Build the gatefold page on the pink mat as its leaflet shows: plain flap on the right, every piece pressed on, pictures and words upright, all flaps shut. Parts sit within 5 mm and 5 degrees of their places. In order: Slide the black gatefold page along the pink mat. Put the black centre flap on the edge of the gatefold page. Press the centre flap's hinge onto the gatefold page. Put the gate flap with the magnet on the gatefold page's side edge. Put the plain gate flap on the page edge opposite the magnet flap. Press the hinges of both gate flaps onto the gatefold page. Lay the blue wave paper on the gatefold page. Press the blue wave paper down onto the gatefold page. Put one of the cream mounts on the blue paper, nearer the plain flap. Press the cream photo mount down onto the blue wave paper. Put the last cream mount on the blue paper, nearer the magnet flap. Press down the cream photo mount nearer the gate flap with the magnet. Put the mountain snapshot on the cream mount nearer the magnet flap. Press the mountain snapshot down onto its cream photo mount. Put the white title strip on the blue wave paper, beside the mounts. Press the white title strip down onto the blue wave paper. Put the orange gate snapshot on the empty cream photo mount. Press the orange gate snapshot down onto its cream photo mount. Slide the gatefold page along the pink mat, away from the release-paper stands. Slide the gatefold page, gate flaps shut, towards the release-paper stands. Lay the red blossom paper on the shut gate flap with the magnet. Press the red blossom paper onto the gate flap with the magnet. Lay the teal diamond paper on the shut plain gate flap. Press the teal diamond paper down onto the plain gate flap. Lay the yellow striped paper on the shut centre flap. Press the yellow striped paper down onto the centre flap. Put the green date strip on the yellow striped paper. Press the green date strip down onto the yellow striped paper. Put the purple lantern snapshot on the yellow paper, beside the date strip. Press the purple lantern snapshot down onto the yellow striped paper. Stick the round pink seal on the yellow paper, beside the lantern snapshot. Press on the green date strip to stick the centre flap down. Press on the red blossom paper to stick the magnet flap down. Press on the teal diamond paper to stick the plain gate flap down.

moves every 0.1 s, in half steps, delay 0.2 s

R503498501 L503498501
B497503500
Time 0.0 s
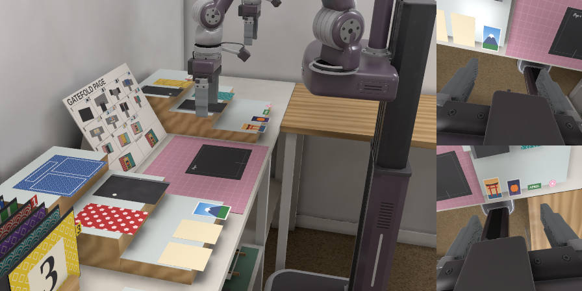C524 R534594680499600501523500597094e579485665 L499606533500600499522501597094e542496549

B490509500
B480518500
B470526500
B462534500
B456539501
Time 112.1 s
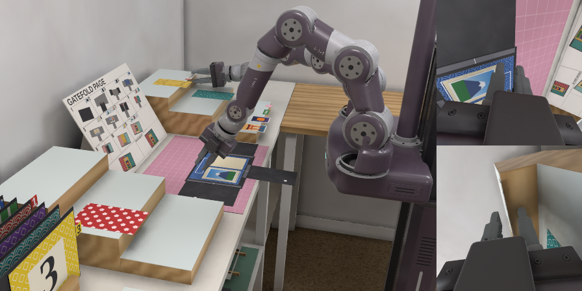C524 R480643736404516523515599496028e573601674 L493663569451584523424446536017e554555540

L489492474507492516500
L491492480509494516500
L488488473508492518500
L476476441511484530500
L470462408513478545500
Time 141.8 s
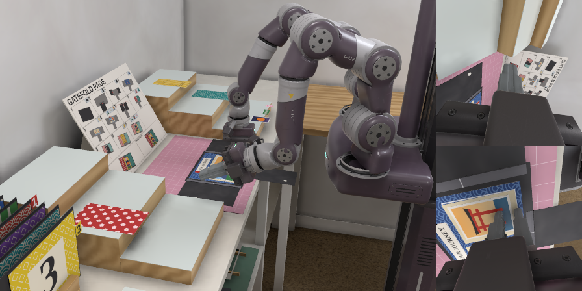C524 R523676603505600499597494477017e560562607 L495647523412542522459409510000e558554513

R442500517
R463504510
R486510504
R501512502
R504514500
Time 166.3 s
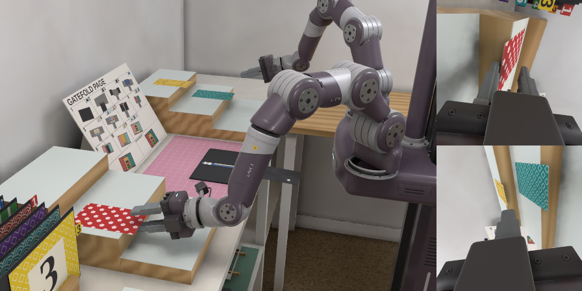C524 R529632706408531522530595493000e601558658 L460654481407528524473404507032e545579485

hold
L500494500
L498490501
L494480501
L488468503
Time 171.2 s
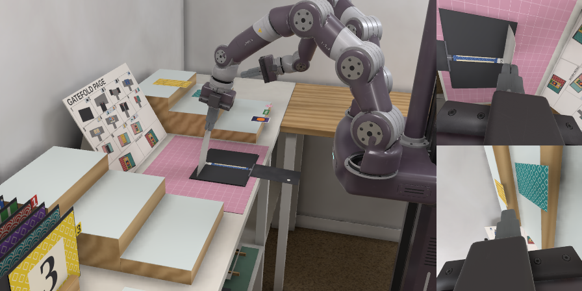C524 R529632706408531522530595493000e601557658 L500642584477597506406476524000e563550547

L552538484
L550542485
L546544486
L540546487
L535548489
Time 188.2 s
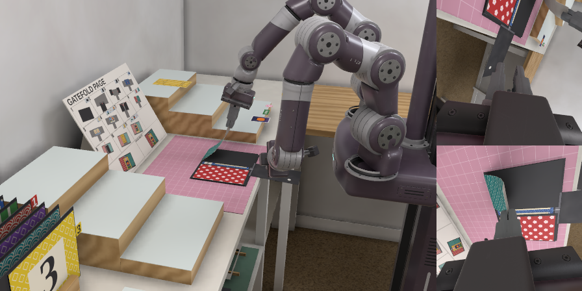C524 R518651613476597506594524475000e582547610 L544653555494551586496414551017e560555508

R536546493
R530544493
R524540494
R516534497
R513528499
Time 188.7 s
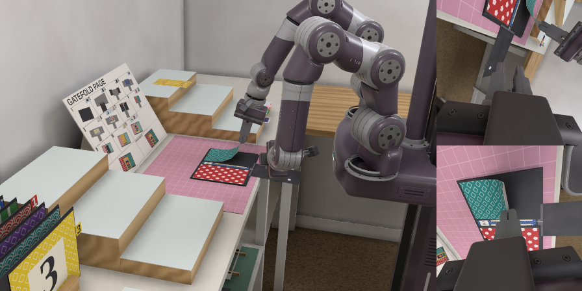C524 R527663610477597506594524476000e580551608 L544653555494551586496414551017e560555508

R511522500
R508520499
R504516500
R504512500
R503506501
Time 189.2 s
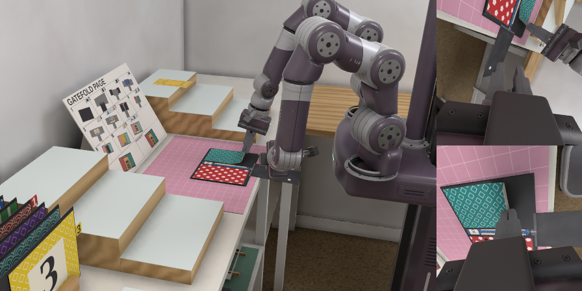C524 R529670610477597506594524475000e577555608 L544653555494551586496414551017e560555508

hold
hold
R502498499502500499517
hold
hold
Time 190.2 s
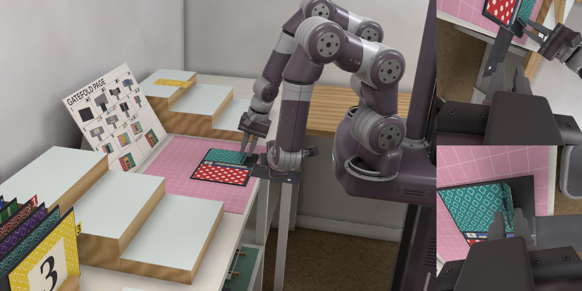C524 R529672610477597506594524476017e577555608 L544653555494551586496414551017e560555508

R524508496495500483500
R524512496493500475500
R522516495492500473500
R514514496495500478500
R510512498495500485500
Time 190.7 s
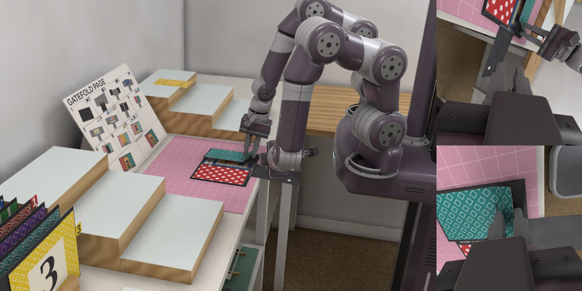C524 R533674609490599503596510475017e571556608 L544653555494551586496414551017e560556508

R504510498
R502510499
R500506500500500500500
hold
hold
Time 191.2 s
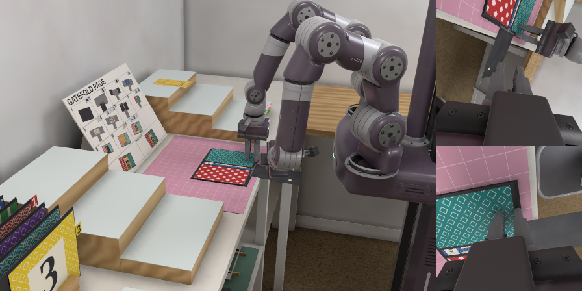C524 R534677608500600500597500475017e568558609 L544653555494551586496414551017e560555508

R503504501498502495500
R503506501495502489500
R503508501
R503508501498500496500
hold
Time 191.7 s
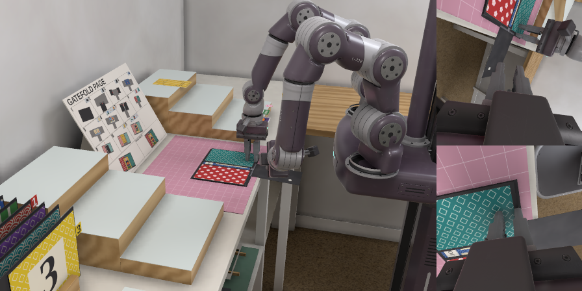C524 R534677608505600499596495474017e567559610 L544653555494551586496414551017e560555508

R503506501
R503496501
R499486503
R478484514
R457490526
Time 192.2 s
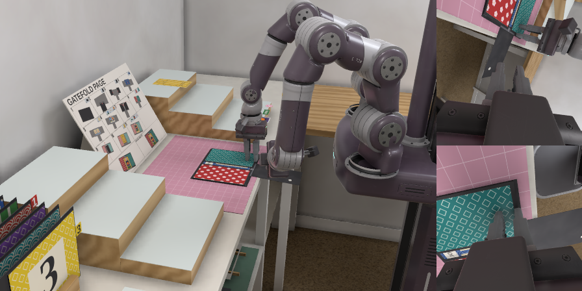C524 R534676609505600499596494474017e567559610 L544653555494551586496414551017e560556508

R444498531
R446500531
R467504519
R490510507
R501512502
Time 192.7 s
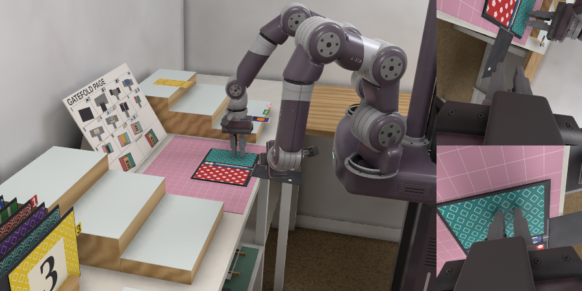C524 R522675615506600498596494474017e562564614 L543653555494551586496414551017e560555508

R503512501
R503510501
hold
hold
R503510501500500500500
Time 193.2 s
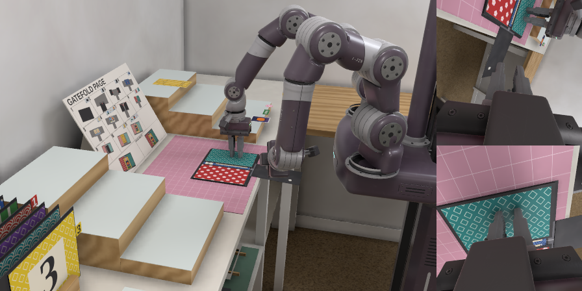C524 R522677615505600499596495474017e561565614 L544653555494551586496414551017e560555508

R503510501502500510500
R504510500504500520500
R504508500505500515500
R504506500501500506500
R504496500
R499486503
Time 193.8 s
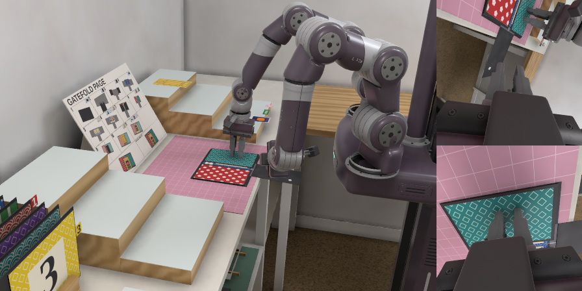C524 R522677615494600502596506474017e564562612 L544653555494551586496414551017e560556508

R474486509500500500500
R447490514
R431498517
R432500519
R457504512
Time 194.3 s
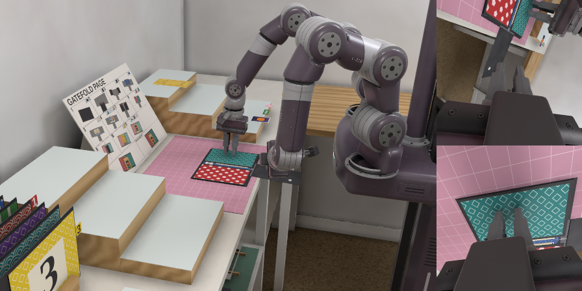C524 R512675618495600502596505474017e561565614 L544653555494551586496414551017e560555508

R485508506
R501512502
R504514500
R502510499
hold
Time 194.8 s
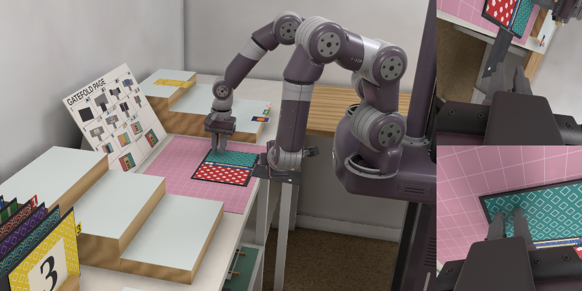C524 R507676620495600502596506474017e558569615 L544652555494551586496414551017e560555508

hold
R502510499499500498500
R502510499495500489500
R502508499493500479500
R502508499495500483500
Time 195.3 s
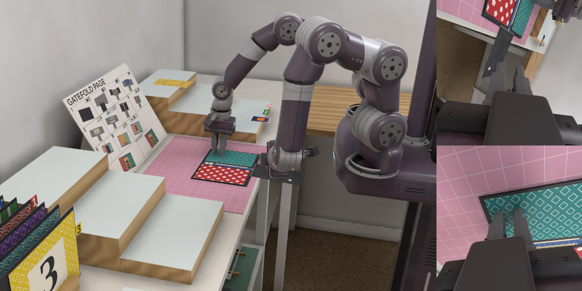C524 R507677620498600501597502474017e557571615 L544653555494551586496414551017e560555508

R502506499498500496500
R504488498501500513500
R503466501505498522500
R503450512505492522500
R500446524504486520500
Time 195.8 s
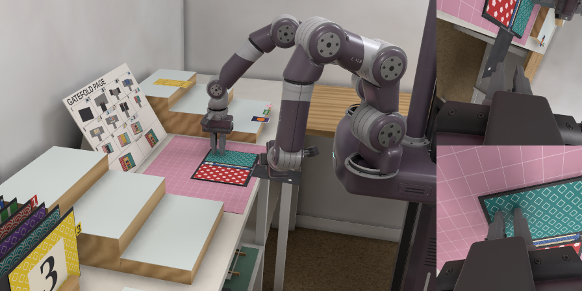C524 R506674620498600501597503474017e558569615 L543653555494551586496414551017e560555508

R480440539505484531500
R456432550508486542500
R439428555510496552500
R434428553510504557500
R440430546511508554500
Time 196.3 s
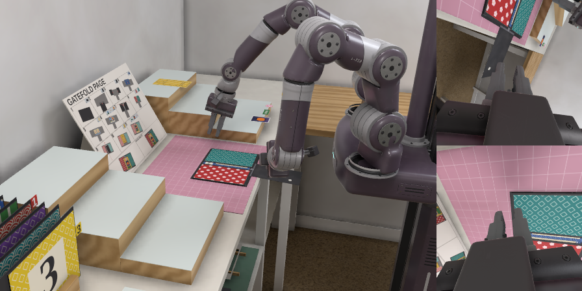C524 R499658630466594506593534485017e569556619 L544653555494551586496414551017e560555508

R450432544510508548500
R455428542509506546500
R461412550512508552500
R465396564513510555500
R479406581513508549500
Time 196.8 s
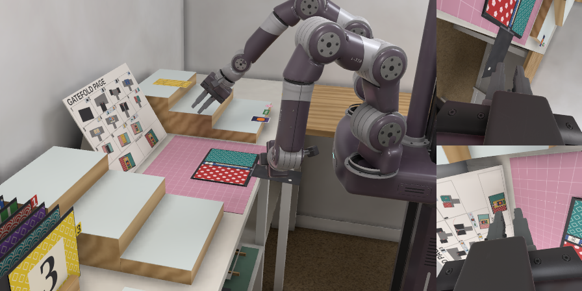C524 R485638641429568516567573486017e576552621 L544653555494551586496414551017e560555508

R492426595509506540500
R503454615506502528500
R511476629504500518500
R516486635504500514500
R518486634504500514500e510536568 Le498500501
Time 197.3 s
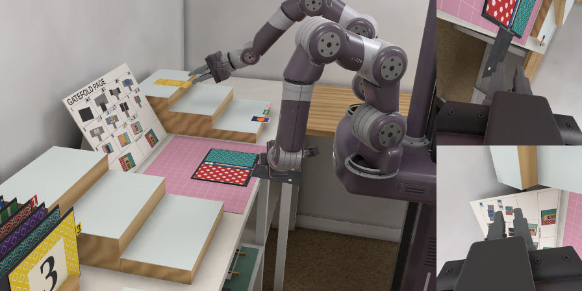C524 R483622668412542523541591490017e580552632 L544653555494551586496414551017e560555508

R517486632504498514500
R517488624503500512500
R515488598501500508500
R510492568502500505500
R506494533
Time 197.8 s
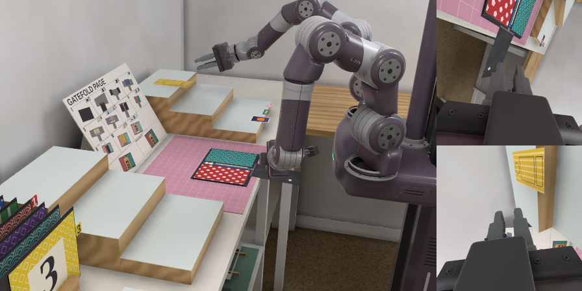C524 R486619700408533522532595492017e582560649 L544652555494551586496414551017e560555508

R503496507501502502500
R501496497
hold
hold
hold
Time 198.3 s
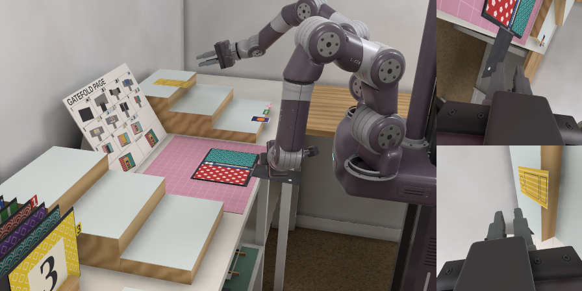C524 R487619704408531523530595493017e582562652 L544653555494551586496414551017e560555508

R501498497
R500496496
hold
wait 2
R498516501501500502515 L510520509506508499483
R495540502 L521544519515516500500
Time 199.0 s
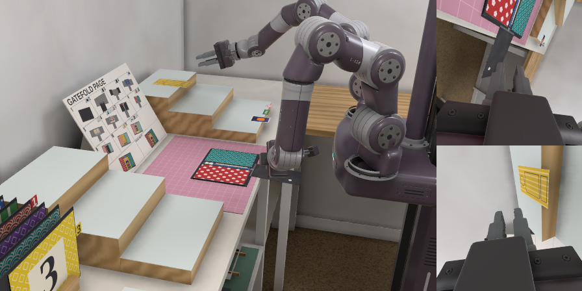C524 R487618704408531523530595493017e582561651 L544653555494551586496414551017e560555508

R486572504502500504500 L530566528525522498500
R479588507 L534578533530526498500
R473582508502502504500e480542515 L537582534531528497500e434642509
R466560508502502504500 L539582535531528497500
R465532509 L538574536525524498500
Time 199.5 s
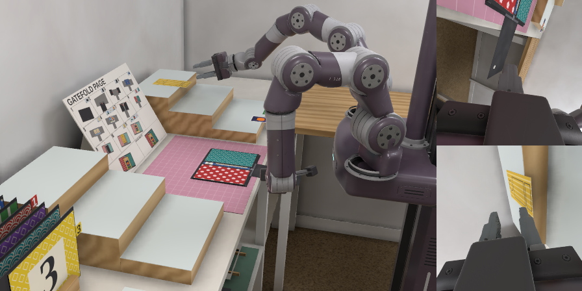C524 R483634705407529523529596493032e575574656 L550667562511534593502406534000e542583508

R468514507 L532564538517518499500
R478498505 L524540540509508500500
R488496503 L517516538
L510498528
L505488515
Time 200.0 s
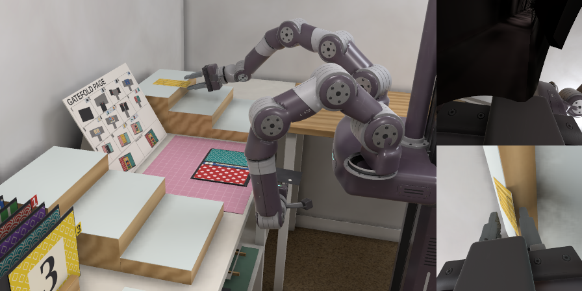C524 R475641708407528524527596494032e570582658 L557683572527517595505401516000e537605517

L502472505
Re504514498 L500458500
L496446500500498500500
L492438501500494500500
L483434505500488500500
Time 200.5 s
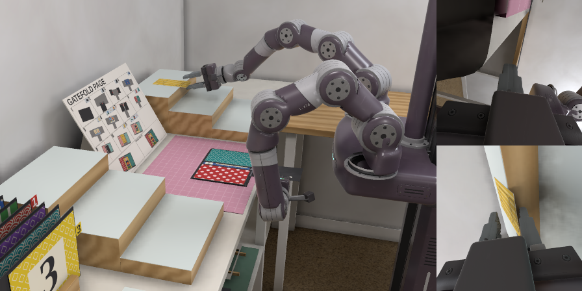C524 R474641708407528524527596494032e570583658 L558677575526518595505402517000e538597520

L473430508500482500500
L462432512498476501500
L454440514496470500500
L445450518494466501500
L437460521491466500500
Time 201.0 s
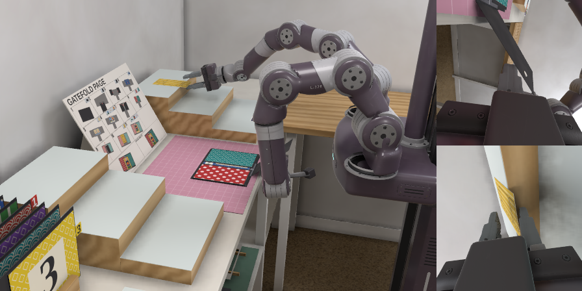C524 R474641708407528524527596494032e570583658 L551660578511520597502402520000e544578521

L433474525488468499500
L430488529487470499500
L430504531482472499500
L433518532479472496500
L444532531475474493500
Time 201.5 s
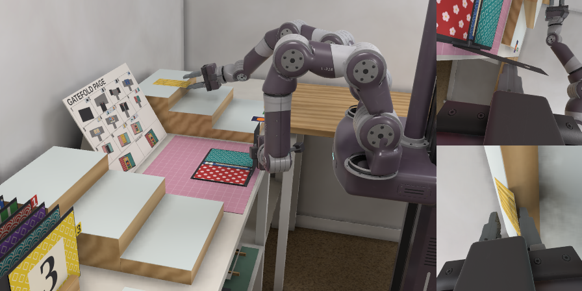C524 R474641708407528524527596494032e570583658 L534653585484530594495405530000e551567530

L455542531473474492500
L467550530474476492500
L482548523477482493500
L495526502482486495500
L503498477488490497500
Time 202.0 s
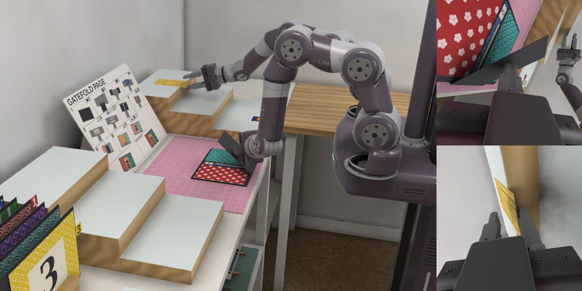C524 R474641708407528524527596494032e570583658 L521663593467551580480414547000e553567542

L507472451495494498500
L507458431497494499500
L494454413501488502500
L480458400503482503500
L472460392505476502500
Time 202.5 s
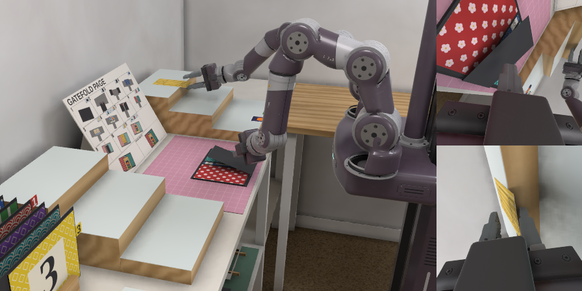C524 R474641708407528524527596494032e570583658 L521659583462557573474418551000e558558533

L470460387503474503500
L470460387503474503500
L468460387503474503500
L467460386504472505500
L469460389504472505500
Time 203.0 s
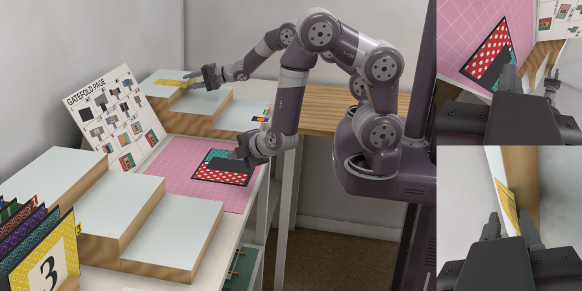C524 R474641708407528524527596494032e570583658 L514649555446553565466415541000e563550516

L475466404503476503500
L480474426501482502500
L488486457501490502500
hold
hold
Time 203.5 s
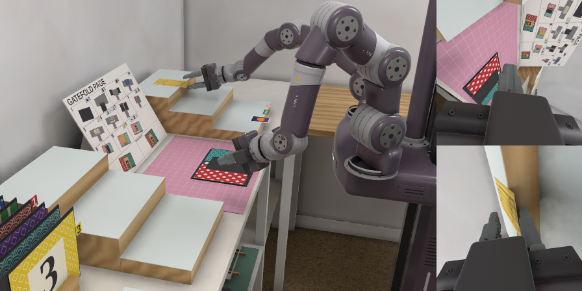C524 R474641708407528524527596494032e570583658 L508640531433550555461413532000e569547506

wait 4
L502498499
hold
R504496498
hold
hold
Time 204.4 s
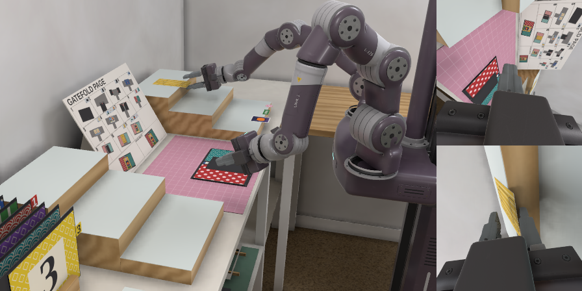C524 R474641708407528524527596494032e570583658 L507640531432550554461413531000e569547506

R502498499500500500468
hold
hold
hold
R497496499
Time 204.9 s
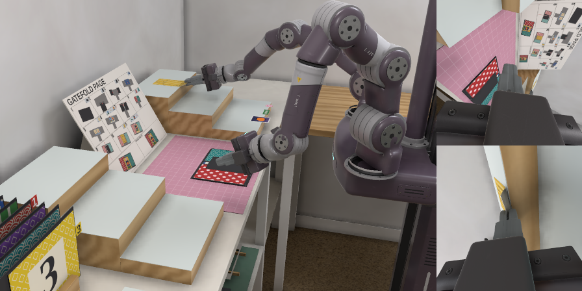C524 R475641708407528524527596494000e570582658 L508640530432550554461413531000e569547506

R497492499
R494482501
R490472502
R484458503
R482446504
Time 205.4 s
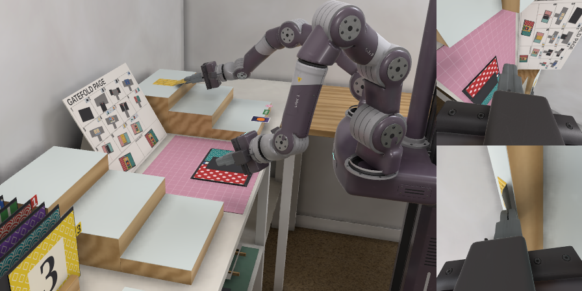C524 R473637708407528524527596494000e570581657 L508640530432550554461413531000e569547506

R484436503
R487428499
R507424486
R531428467
R546456436498500496500
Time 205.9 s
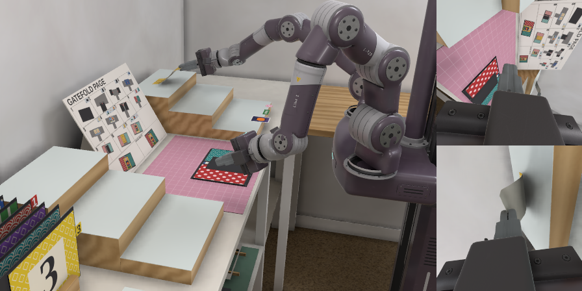C524 R470622708407528524527596494000e571573655 L507640531432550554461413531000e569547506

R542480407496500491500
R532500383496500486500
R525512373495500485500
R523516368495500483500
R524516365495500483500
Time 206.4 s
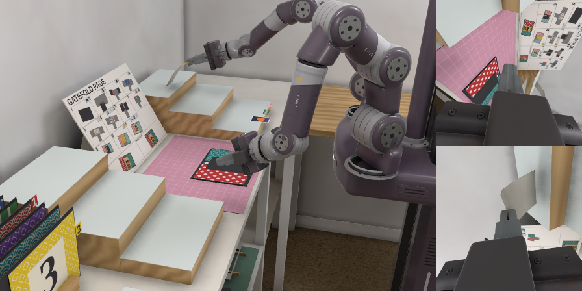C524 R479617684409535524534594491000e579556640 L507640530432550554461413531000e569547506

R525516364496500480500
R524520367496498480500
R526528366493494475500
R527540368492486466500
R531548368490480458500
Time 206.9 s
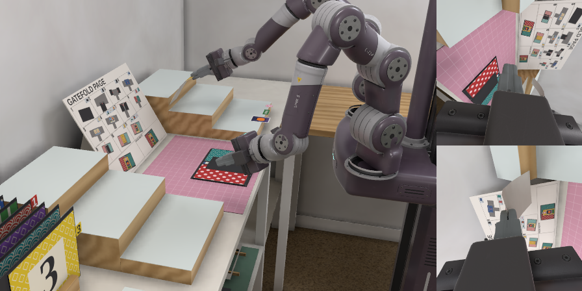C524 R485621650416550522549586488000e584548622 L508640530432550554461413531000e569547506

R536550368491476454500
R547548370493474449500
R558546369495474445500
R569538373497474444500
R575528384497474444500
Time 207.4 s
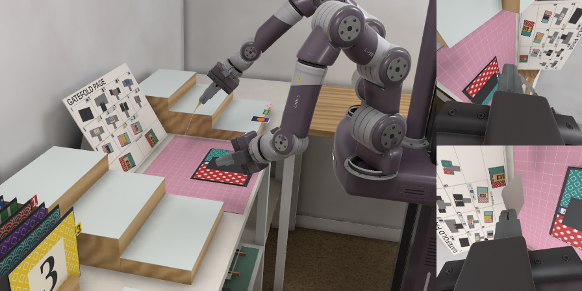C524 R495633617442581504581558496000e585545612 L507640530432550554461413531000e569547506

R569520408498484451500
R550516441498502461500
R526516471498522477500
R505516496498538490500
R495512509498542496500
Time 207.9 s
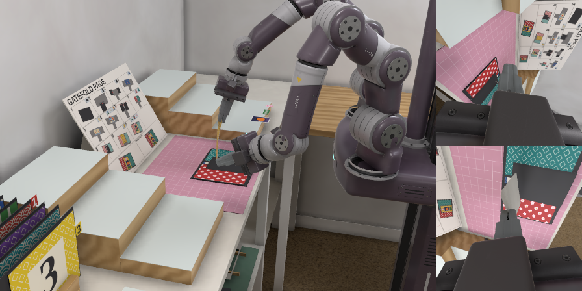C524 R509639597474597501597526498000e582546604 L507640530432550554461413531000e569547506

R496508511499532498500
R499504507500518500500
R501500502501508502500
hold
R503498501
